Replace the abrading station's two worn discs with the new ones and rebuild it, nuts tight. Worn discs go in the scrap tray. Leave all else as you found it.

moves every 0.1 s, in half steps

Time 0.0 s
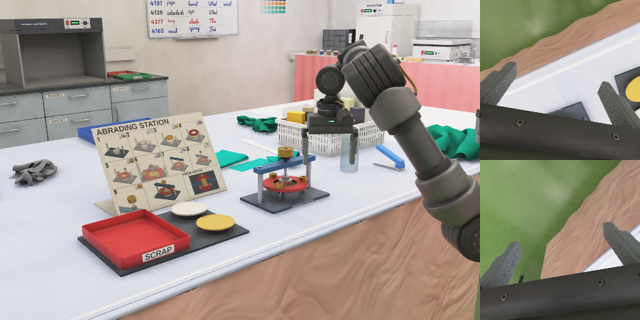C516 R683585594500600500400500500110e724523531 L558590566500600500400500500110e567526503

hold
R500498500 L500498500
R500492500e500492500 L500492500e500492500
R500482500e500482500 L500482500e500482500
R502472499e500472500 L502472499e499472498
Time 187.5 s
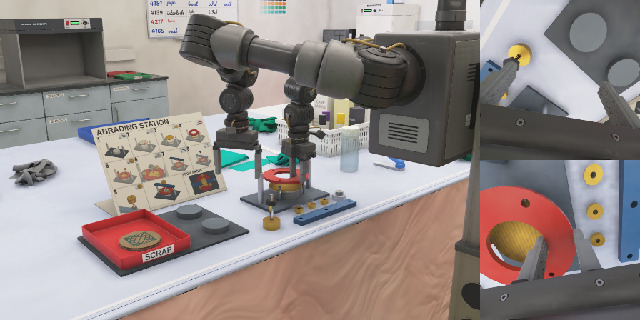C516 R546626641500600501562501421035e597528659 L498605592500600500407500537110e482509540

hold
R500496503 L501500502
hold
R501498502
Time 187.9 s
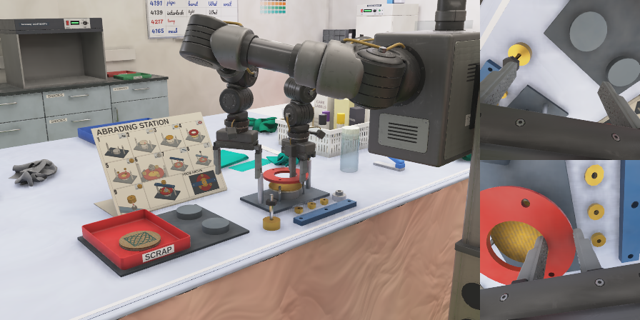C516 R546625641500600501562501422035e597528659 L498606593500600500407500537110e482509540

hold
hold
hold
R500500500
R500504500
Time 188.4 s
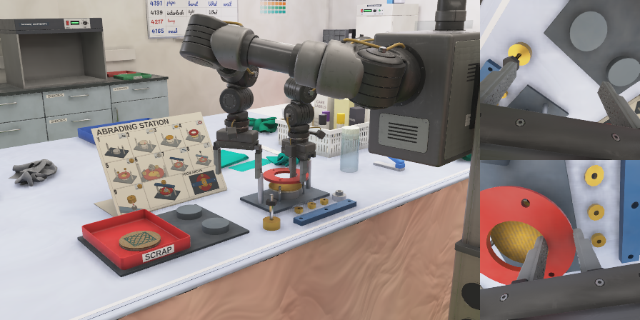C516 R546626641500600501562501421035e597528659 L498606593500600500407500537110e482509541

R500508500500498500500
R500510500
R500510500
R500510500501500502500
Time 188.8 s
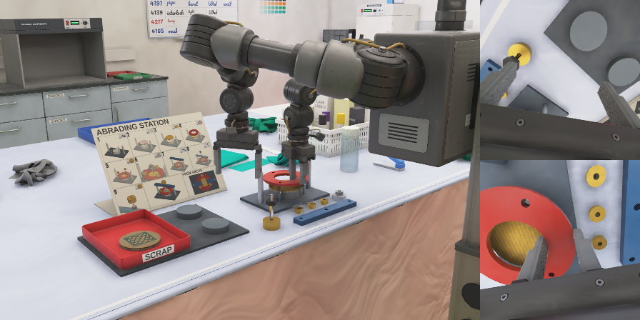C516 R546628641500600500563500422035e597530659 L498606593500600500407500537110e482509541

R500510500
R500510500e499504498
R500510500e498500497
R500510500
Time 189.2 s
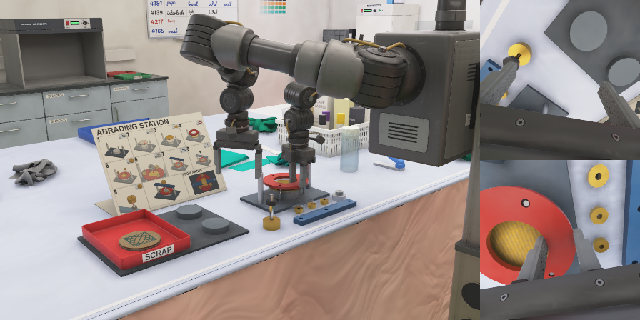C516 R546630641500600500563500422035e597531658 L498606593500600500407500537110e482509541

R500510500
R500510500
hold
hold
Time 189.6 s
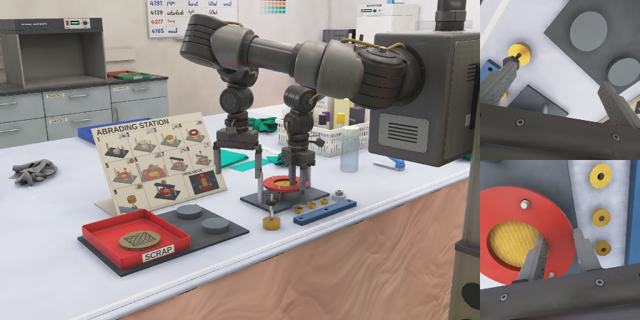C516 R546633641500600500563500422035e596532658 L498606593500600500407500537110e482509540

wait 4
R500498497
hold
hold
hold
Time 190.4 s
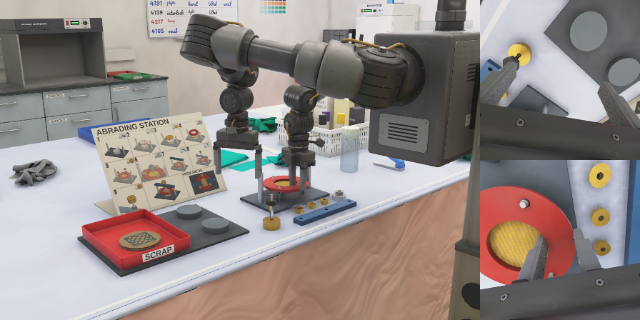C516 R546633641500600500563500422035e596532658 L498606593500600500407500537110e482509540

R500500500500500500511
hold
hold
hold
R500488500500498500500
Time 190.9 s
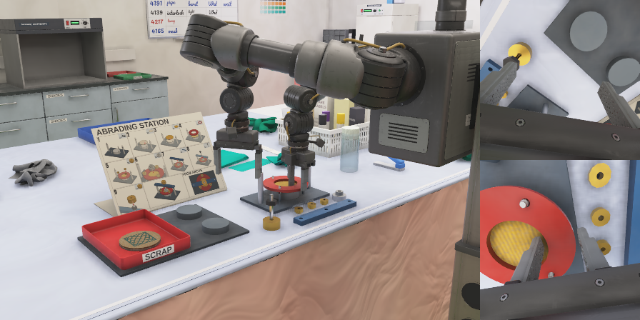C516 R546633641500600500563500422046e596533658 L498606593500600500407500537110e482509540

R500458500500492500500
R502438499500474500494
R508444491500438500500
R515464484500406500500
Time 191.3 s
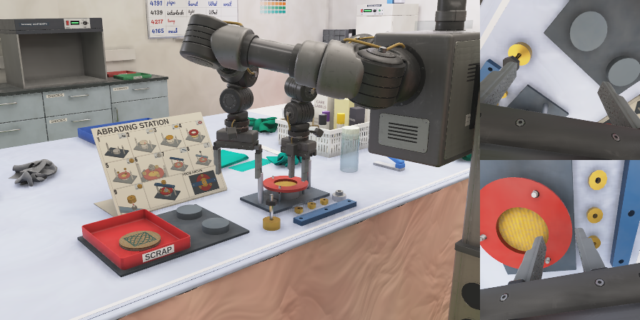C516 R547623640500600500577500436040e597525659 L498606593500600500407500537110e482509541

R522486473500392500500e500456497
R528500467500390500500e497464492
R531508462499388498500e493474490
R530510463499390498500e492480489
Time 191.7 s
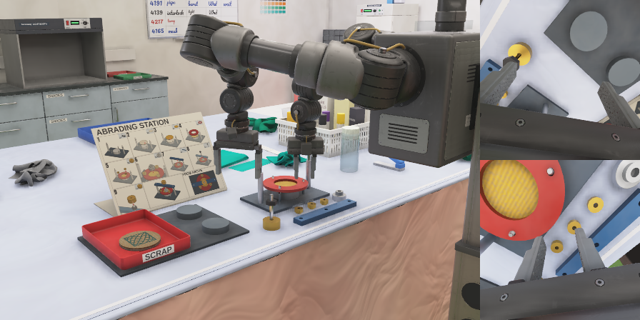C516 R552622634500600500600500507040e597518658 L498606593500600500407500537110e482509540

R526514465500396500500e489484486
R523530470500412500500e488504487
R514552482500450500500e488528491
R508562491
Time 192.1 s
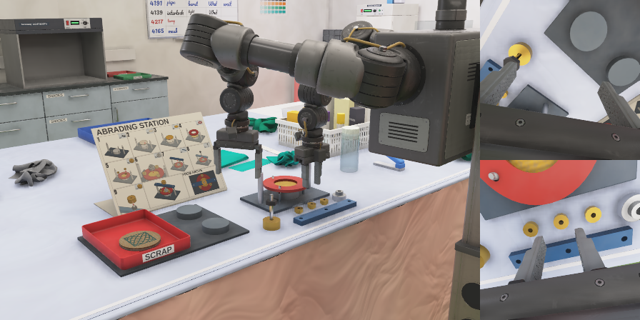C516 R556628628500600500579500561040e594518655 L498605593500600500407499537110e482509541

R503542498
R500512500
hold
hold
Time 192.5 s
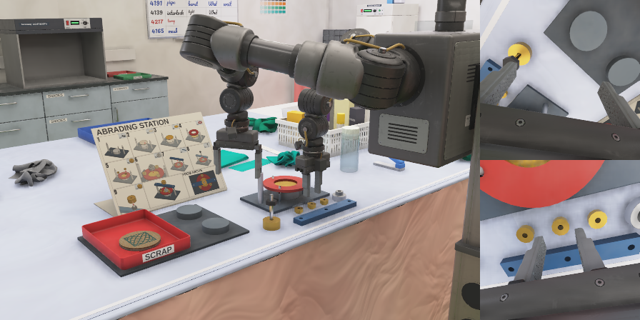C516 R556633628500600500579500562040e594522655 L498606593500600500407500537110e482509540

R501530502500512500500
R500558503500522500500e506572508 L500500500
R500562503500518500500e515584514
R500542503e516562511
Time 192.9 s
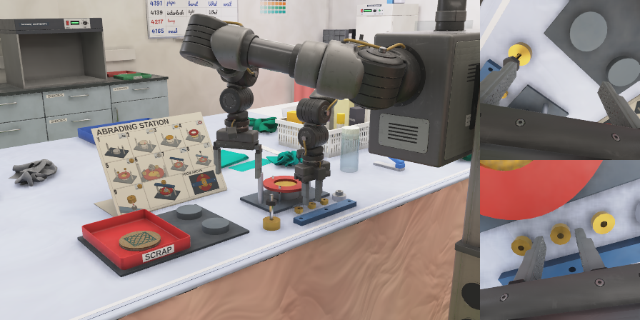C516 R556642628500600500584500554040e595533656 L498606593500600500407500537110e482509540

R501522502
hold
hold
R500500497500500500474
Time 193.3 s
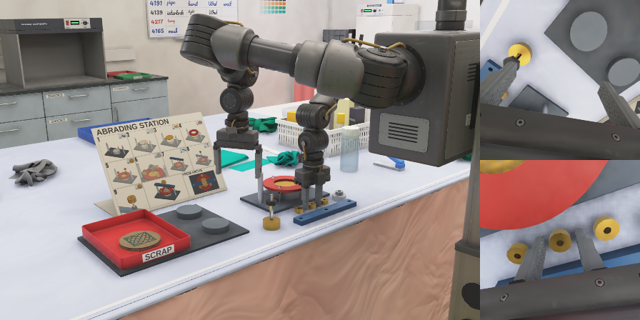C516 R556645628500600500584500553040e595537657 L498605593500600500407500537110e482509540

R500500500
hold
hold
hold
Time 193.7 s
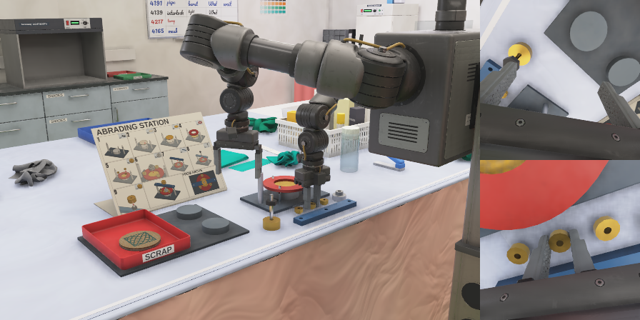C516 R556645628500600500585500553025e595537657 L498606593500600500407500537110e482509540

hold
hold
hold
R500478500500496500500
R500454500500486500500
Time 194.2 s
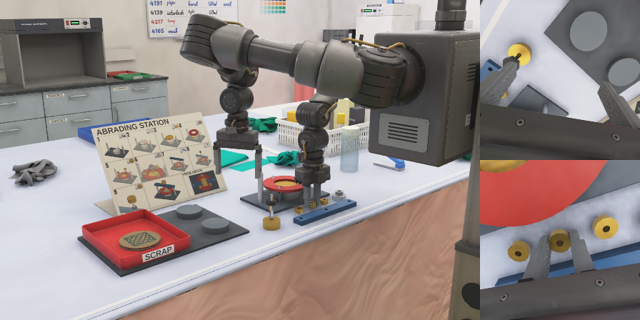C516 R557644628500600500584500554026e596536657 L498606593500600500407500537110e482509540

R500434500500448500500
R502428499500410500500
R500424500500386500500
R496430505500384500500e497418490
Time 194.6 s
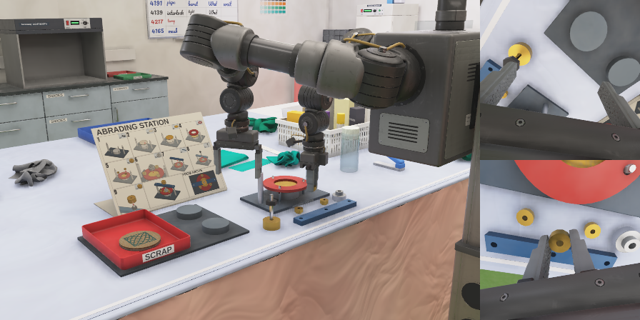C516 R556628628500600500536500593026e596522657 L498606593500600500407500537110e482509540

R481442524499384498500e495426484
R462456546499386498500e499450488
R441476572500392500500e502494499
R427490590498400501500e494526499
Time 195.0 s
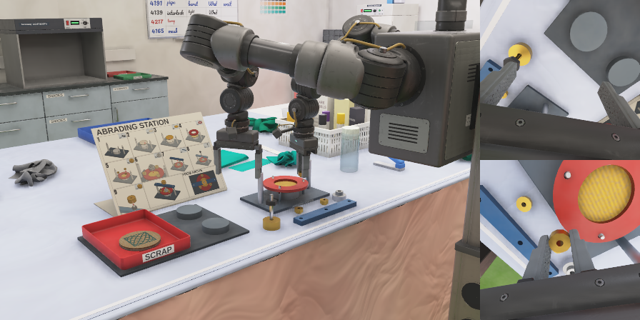C516 R550620636500600500469500595026e595512655 L498606593500600500407500537110e482509540

R420498600500404500500e482544489
R420502600500406500500e468552471
R425506594501406502500e458556454
R430512587501404502500e448560434
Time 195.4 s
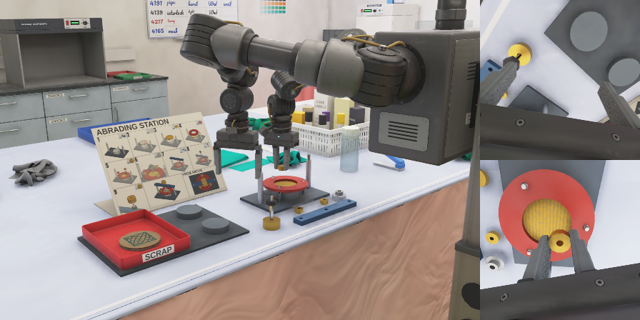C516 R533621659501600499413501550026e590522650 L498605593500600500407500537110e482509541

R450522560501398502500
R474538529501398502500
R492528509501430502500
R501514502501470502500
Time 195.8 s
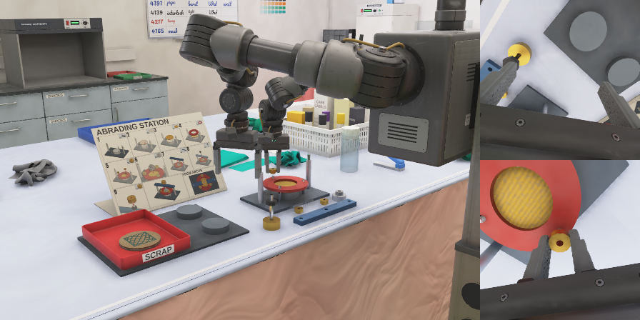C516 R527626665501600499400501495026e583530641 L498606593500600500407500537110e482509540

hold
hold
hold
R500502500
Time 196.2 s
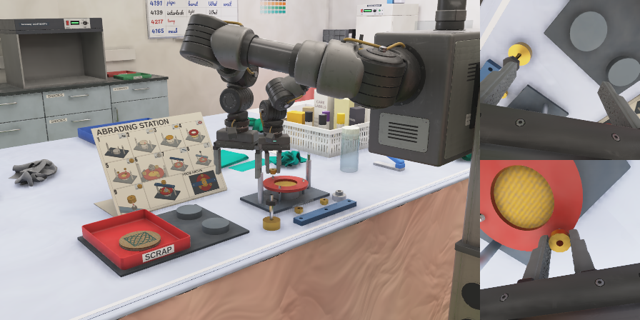C516 R528626664500600500400500495026e584530642 L498606593500600500407500537110e482509541

R500506500
R498510501
R498512501501498502500
R500512500
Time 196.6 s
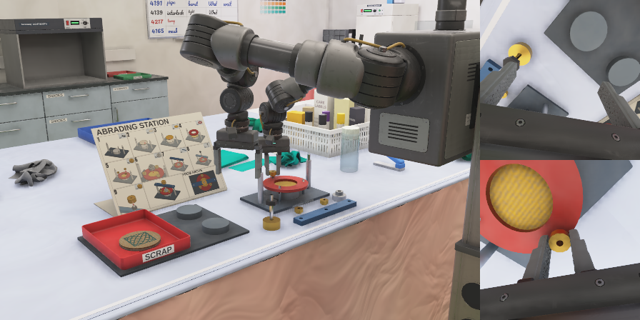C516 R527628665500600500400500494026e583532641 L498606593500600500407500537110e482509541

hold
hold
hold
R500500500500550500500
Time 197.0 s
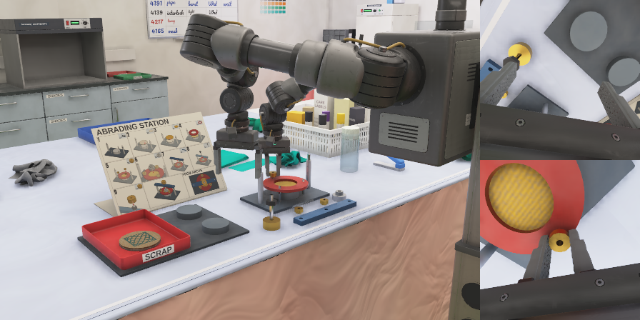C516 R528629665500600500400500496025e583532641 L498606593500600500407500537110e482509541

R500500500500598500500
R498500501500622500500e497538482
R497500500500624500500
R497502500500626500500
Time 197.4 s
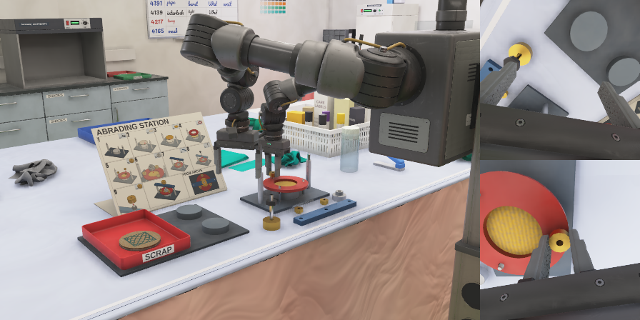C516 R528629665501600500430500571025e582538638 L498605593499600500407499537110e482509541

R498502501500626500500e493524480
R498502501501626502500e497512492
R498502501501624502500e500502503
R497502502500626500500e500500500
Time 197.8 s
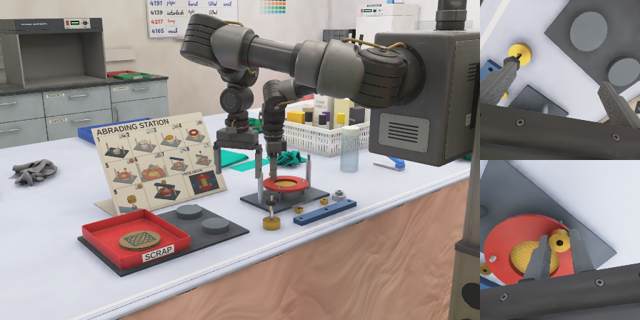C516 R528629664500600500509500600025e582542636 L498606593500600500407500537110e482509540

R497502502500624500500e500500500
R497502502500626500500e499502498
R497502502500628500500e499502498
R497502502501626502500e497504500
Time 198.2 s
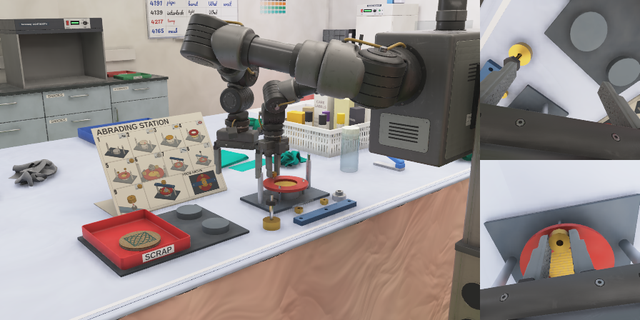C516 R528629664500600499582500557025e581541636 L498605593499600500407499537110e482509540

R498502504501626502500e500504500
R498502504500626500500e500502500
R498502504500624500500e502496506
R498502504502628499500e500496503
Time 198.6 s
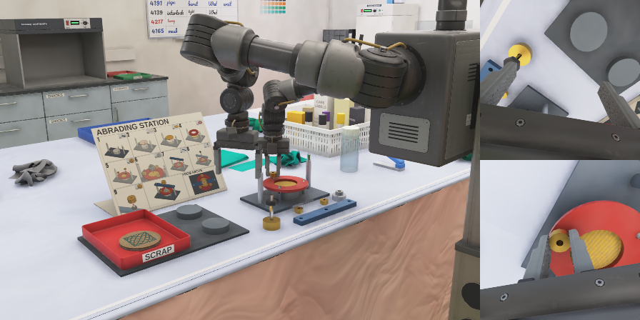C516 R527629664500600499597500474025e582542636 L498605593499600500407499537110e482509540

R498502504502628499500e502498499
R500502503500626500500e500502500
R501502504500624500500e499504498
R501502504500624500500e499504498
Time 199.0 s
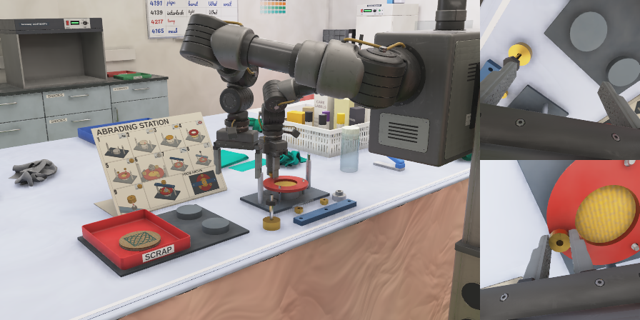C516 R527629664500600500542500409025e582542636 L498605593500600500407500537110e482509540

R501502504500624500500e499504498
R501502502500626500500e496504498
R501502502500626500500e501498504
R501502502500624500500e502498503
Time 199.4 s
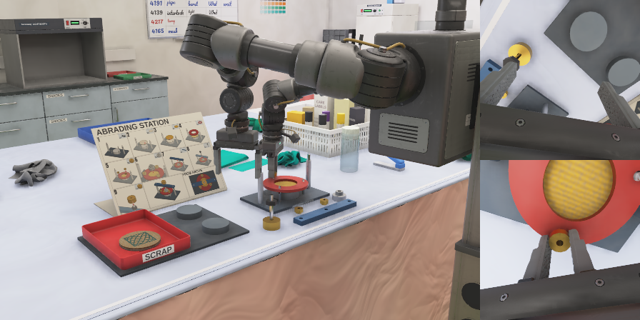C516 R527629665499600500458500409025e582542636 L498605593500600500407500537110e482509540

R501502502500616500500e498508491
R501502502500578500500
R500502500500532500512
hold
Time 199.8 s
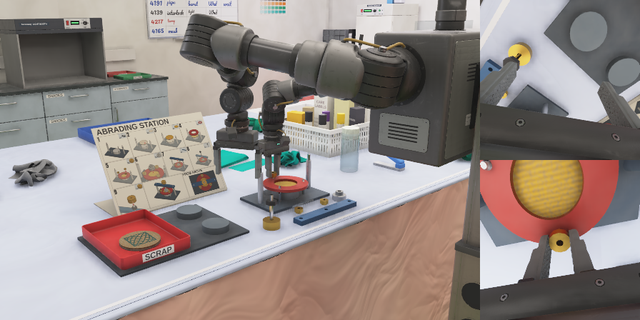C516 R527629665500600500422500437025e581543634 L498606593500600500407500537110e482509541

hold
hold
R500498500500492500500
R500498500500452500500
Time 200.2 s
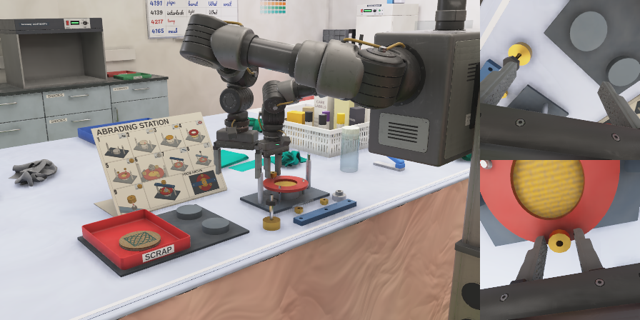C516 R527629665500600500425500433037e581543634 L498606593500600500407500537110e482509541

R501498502500406500500
R501500502500382500500
R500500500500376500500
R500500500500374500500e504480512
